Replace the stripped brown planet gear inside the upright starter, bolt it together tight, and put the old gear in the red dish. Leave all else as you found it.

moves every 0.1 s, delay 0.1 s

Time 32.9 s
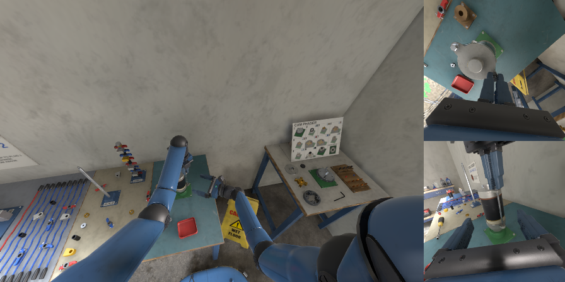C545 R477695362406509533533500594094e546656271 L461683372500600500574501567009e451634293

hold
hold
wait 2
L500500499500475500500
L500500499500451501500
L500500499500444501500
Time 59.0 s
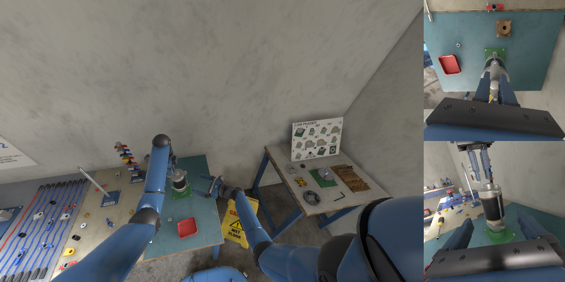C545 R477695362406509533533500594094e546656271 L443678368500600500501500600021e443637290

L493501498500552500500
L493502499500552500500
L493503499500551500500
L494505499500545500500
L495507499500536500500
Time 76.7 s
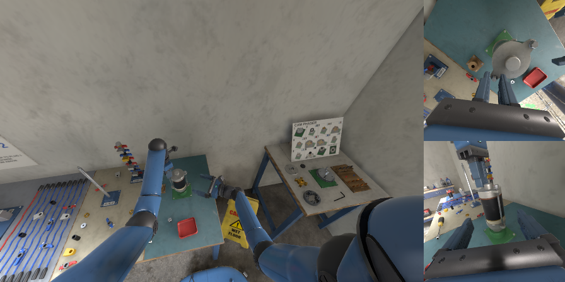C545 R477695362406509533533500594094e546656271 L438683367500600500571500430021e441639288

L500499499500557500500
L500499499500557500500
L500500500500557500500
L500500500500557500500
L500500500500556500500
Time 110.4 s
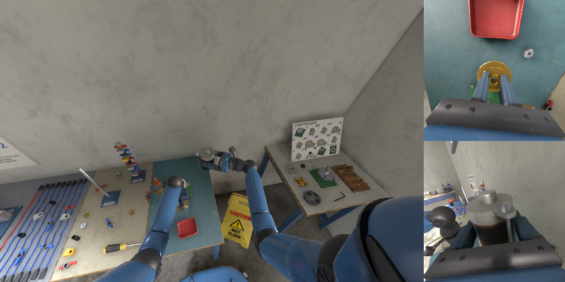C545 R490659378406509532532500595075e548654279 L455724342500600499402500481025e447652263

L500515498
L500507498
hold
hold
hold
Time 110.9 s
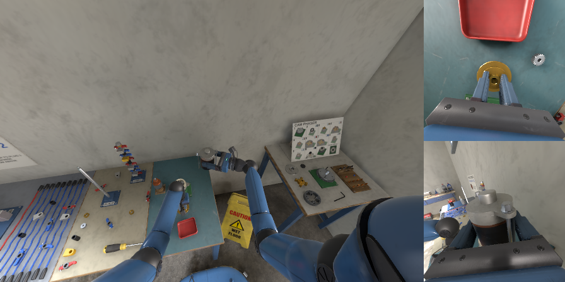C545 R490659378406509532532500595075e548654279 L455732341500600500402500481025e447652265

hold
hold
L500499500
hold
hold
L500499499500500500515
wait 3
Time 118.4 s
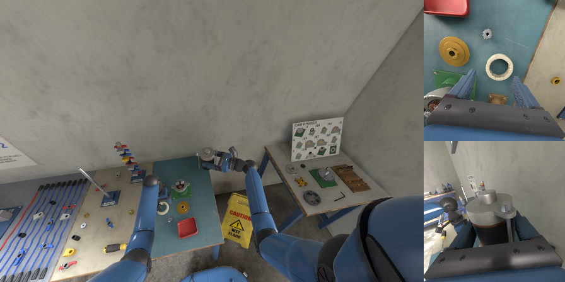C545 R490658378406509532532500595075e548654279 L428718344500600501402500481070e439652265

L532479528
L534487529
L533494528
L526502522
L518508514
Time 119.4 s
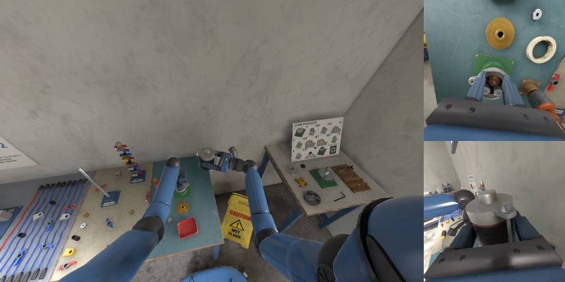C545 R490659378406509532532500595075e548654279 L451714363500600499402500481037e447641285

L500498499501500500464
hold
hold
hold
hold
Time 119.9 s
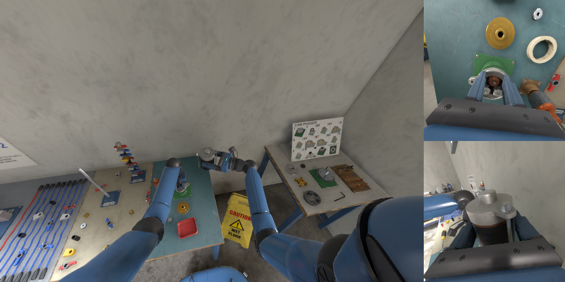C545 R489659378406509532532500595075e548654279 L450714364500600500402500481037e446641284

hold
L500499499
L500494499
L500486499
L502485491500499500500
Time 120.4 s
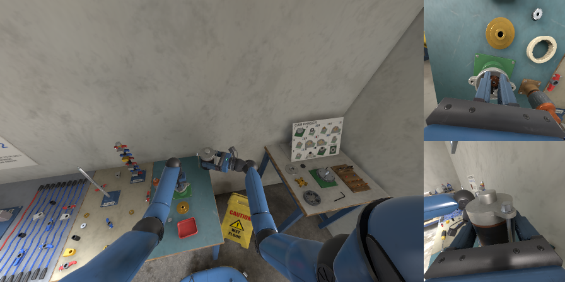C545 R489659378406509532532500595075e548654279 L450713364500600500402500481019e446641284

L505489480500498500500
L509497466500498500500
L512505456500497500500
L513511450500496500500
L513513449500496500500
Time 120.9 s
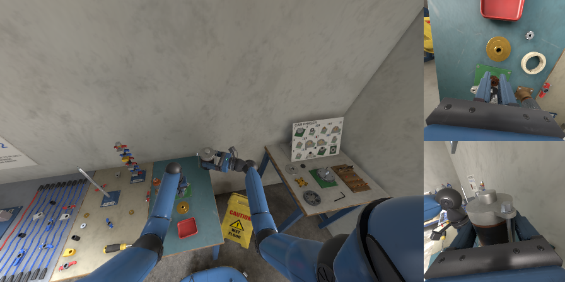C545 R490659378406509532532500595075e548654279 L454710351500600500403500477019e447649270

L512515450500497500500
L513517451500497499500
L513519452500497499500
L512521454500497500500
L510520462500497500500
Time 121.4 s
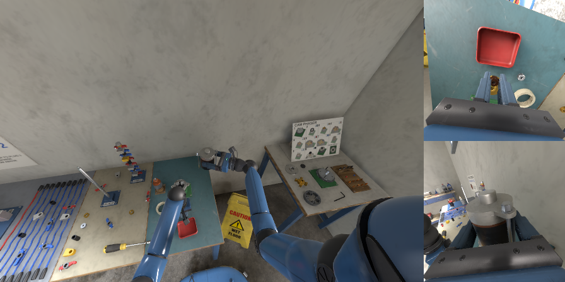C545 R490659378406509532532500595075e548654279 L461719324500600501404500471019e446657245

L507518473
L503512485500499500500
hold
L500500499
hold
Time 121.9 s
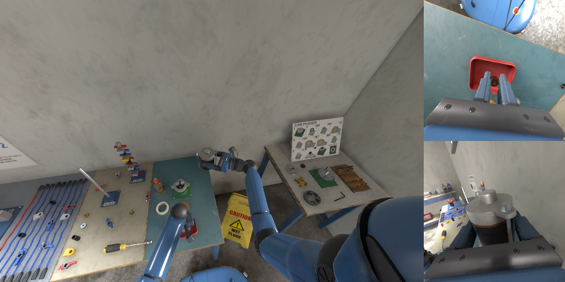C545 R490658378406509532532500595075e548654279 L464727312500600501405500468019e444658234

hold
L500500499
L500505499
L500511499
L500513499
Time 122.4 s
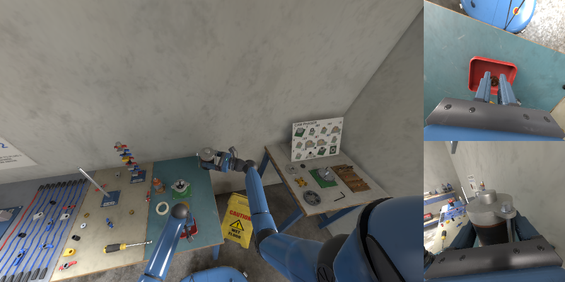C545 R490659378406509532532500595075e548654279 L464729312500600500405500468019e444658235

L500512498
L500507499
hold
hold
L500499498500500500513
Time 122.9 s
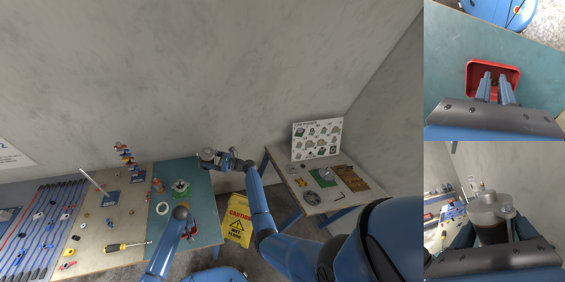C545 R489659378406509532532500595075e548654279 L464733312500600501405500468019e445658236

hold
hold
hold
hold
hold
L500498499
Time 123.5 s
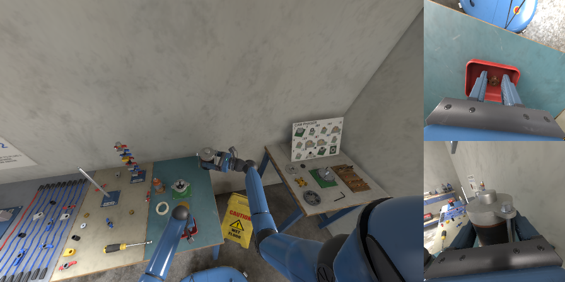C545 R490659378406509532532500595075e548654279 L464733312500600500405500468032e445658235

L500490499
L499481500500500500504
L492480503500499500500
L483484506500497500500
L472488511500496500500
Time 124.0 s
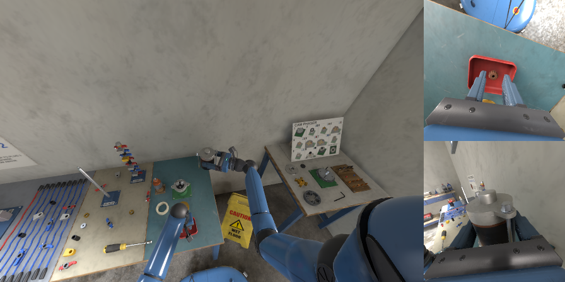C545 R489659378406509532532500595075e548654279 L463727312500600500405500468036e444658235

L464492516500495500500
L461497517500494500500
L462502516500494500500
L470507512500496500500
L480510508500497501500
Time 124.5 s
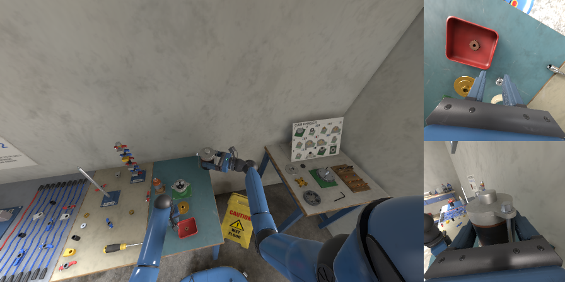C545 R490659378406509532532500595075e548654279 L444724321501600500409501458036e444658241

L491508503
L498504499
L500502498
hold
hold
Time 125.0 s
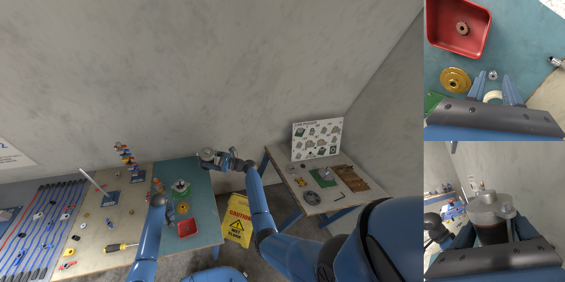C545 R489659378406509532532500595075e548654279 L439728323500600500410500456036e443657244

hold
L501505499
L501510499
L501512499
L501511499
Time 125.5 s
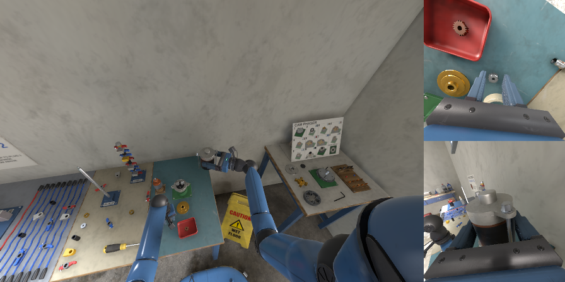C545 R490659378406509532532500595075e548654279 L439732323500600500410500456036e443657244

L501506499
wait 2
L500499498500500500464
hold
L500499499
hold
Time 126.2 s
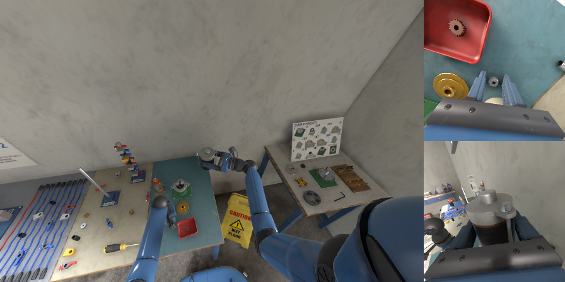C545 R490659378406509532532500595075e548654279 L439734323500600500410500456030e443657245

hold
hold
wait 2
L500493499
L501486501
L503479510501502500500
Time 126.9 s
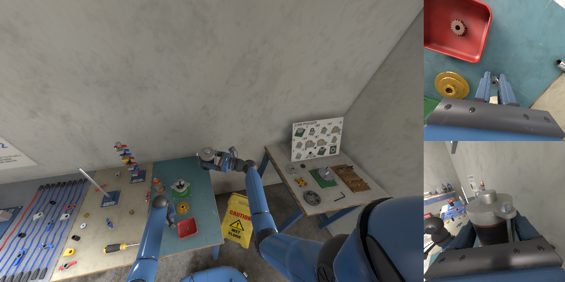C545 R490659378406509532532500595075e548654279 L439732323500600500410500456019e443657245

L506473521500504500500
L510470532500506500500
L512470539500508500500
L512472543500508500500
L512474544500508500500
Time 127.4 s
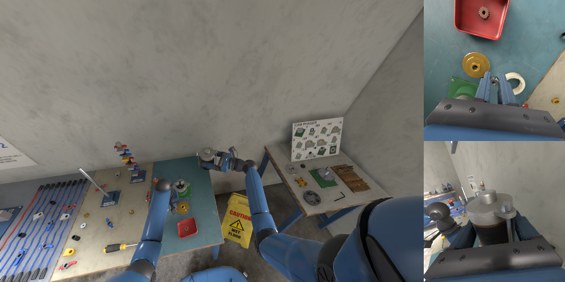C545 R489659378406509532532500595075e548654279 L444718339500600500406500466019e444655257

L512476544500508499500
L513479543501508499500
L511488535501507500500
L507497524501505500500
L503501511
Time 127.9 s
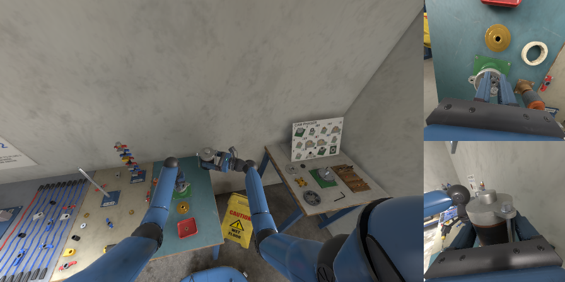C545 R489659378406509532532500595075e548654279 L450709362500600500402500479019e446644280

L501502503
hold
L500499498
L500499498
hold
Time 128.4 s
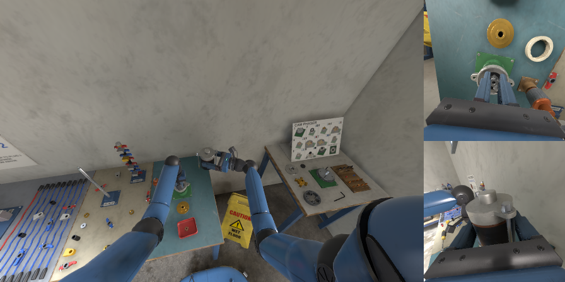C545 R490659378406509532532500595075e548654279 L451710364501600500402501480019e446641284

hold
L500503498
L500507498
L500508498
L500507499
L500504499
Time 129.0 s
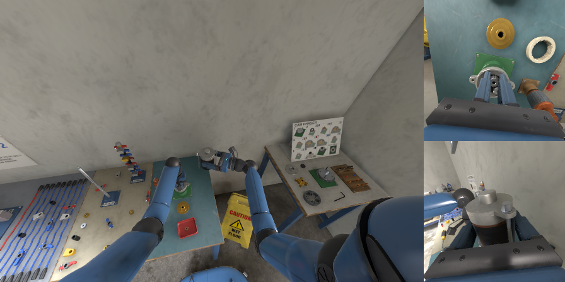C545 R490659378406509532532500595075e548654279 L451713364500600500402501480019e446641284

hold
hold
L500500499500500500511
hold
hold
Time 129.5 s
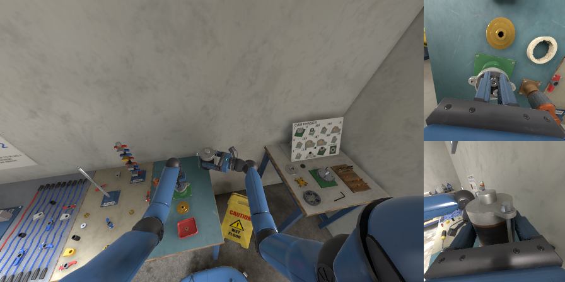C545 R489659378406509532532500595075e548654279 L450714364500600500402500480020e446641285

hold
L500496499
L500492499
L496486496500500500540
L490481490500500500540
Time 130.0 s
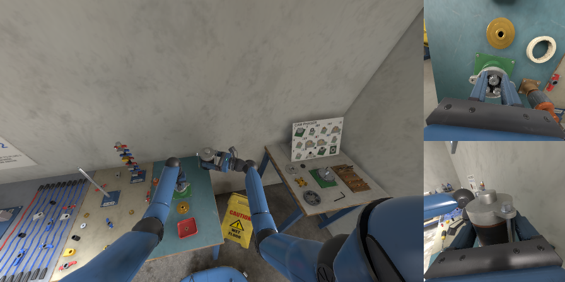C545 R490659378406509532532500595075e548654279 L450712363500600500402500480037e446641284

L481485482500500500540
L472496473500500500536
L467507469
L466515469
L468522471
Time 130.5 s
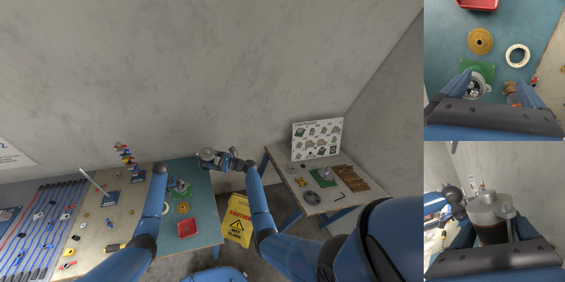C545 R490659378406509532532500595075e548654279 L437710352501600500402501480094e442648273

L472528474500501501500
L478529480
L486526486
L493519492
L498511497
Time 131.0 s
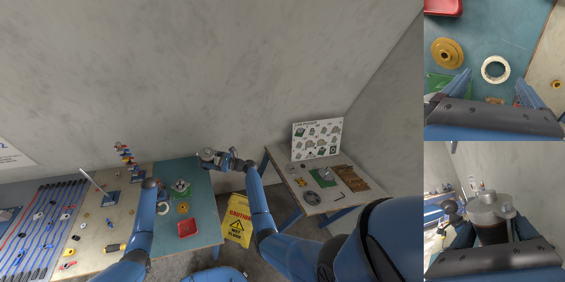C545 R490659378406509532532500595075e548654279 L425725341500600500402500481094e438652263

L500504499
hold
hold
L500505498
L500512498
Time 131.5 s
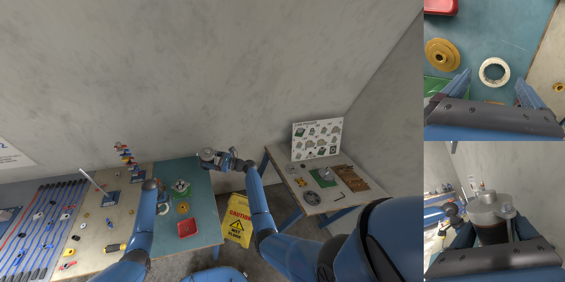C545 R489659378406509532532500595075e548654279 L424727341500600500402500481094e438652263

L500515499
L500513499
L500507498
hold
hold
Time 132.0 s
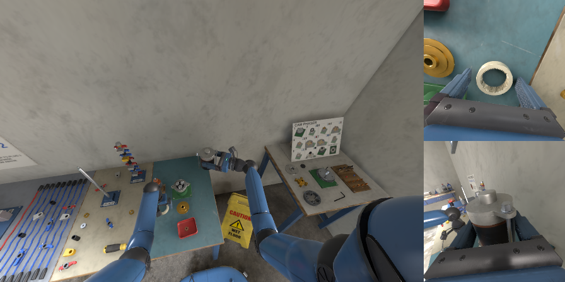C545 R490659378406509532532500595075e548654279 L424733341500600500402500481094e438652265

L500498499500500500460
L500499499500500500460
L500499499500500500460
L500499499500500500460
L500499499500500500460
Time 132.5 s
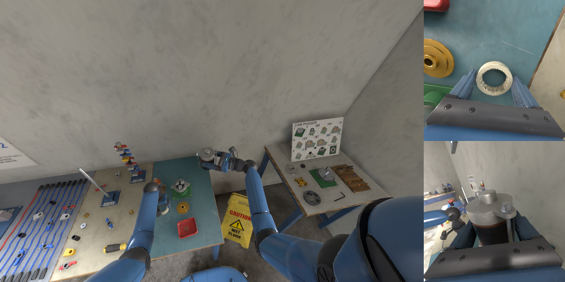C545 R490659378406509532532500595075e548654279 L424733341500600500402500481071e438652265

L500499499500500500490
L500499499500500500490
L500499499500500500490
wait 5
L500496498
L501491499
L502480501
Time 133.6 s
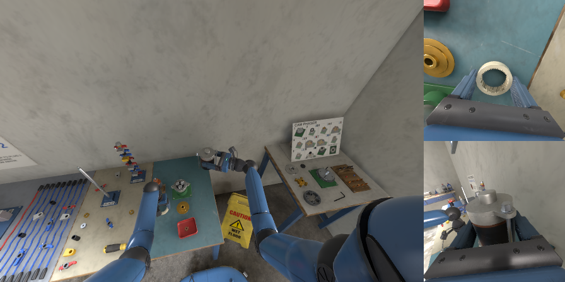C545 R490659378406509532532500595075e548654279 L424733341500600500402500481071e438652265

L505468505
L510462510
L516461516
L520464522
L524468526
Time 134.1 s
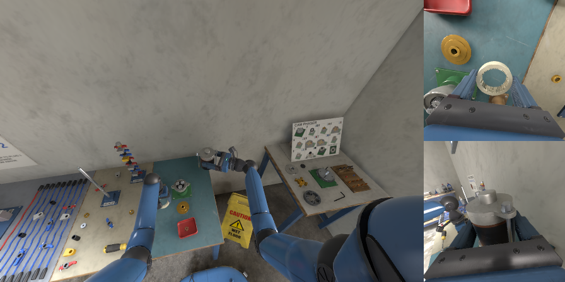C545 R490658378406509532532500595075e548654279 L429717346500600500402500481071e439651266

L526474529
L528479531
L529486531
L528495530
L520505522
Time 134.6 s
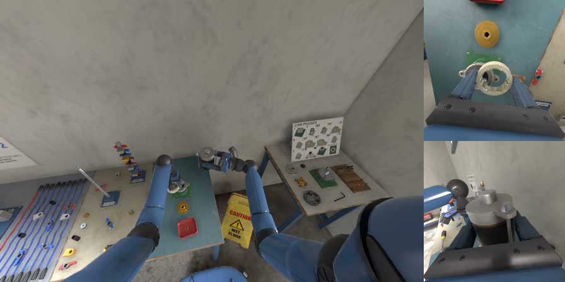C545 R489659378406509532532500595075e548654279 L443704362500600499402499481071e444643282

L512512512
L505511504
L501505500
L499502498
hold
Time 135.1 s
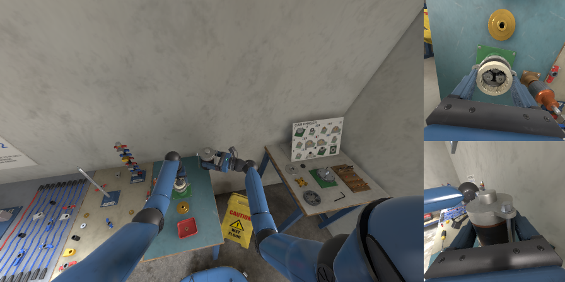C545 R490659378406509532532500595075e548654279 L450709369500600500402500481071e446637290

hold
hold
hold
L500500498
L500503498
L500507498
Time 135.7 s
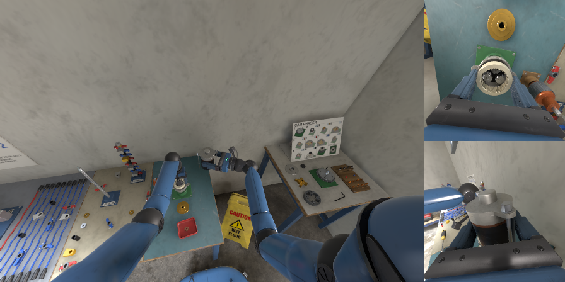C545 R490659378406509532532500595075e548654279 L449710369500600500402500481071e446637290

L500508498
L500508499
L500504499
hold
hold
L500500498500500500517
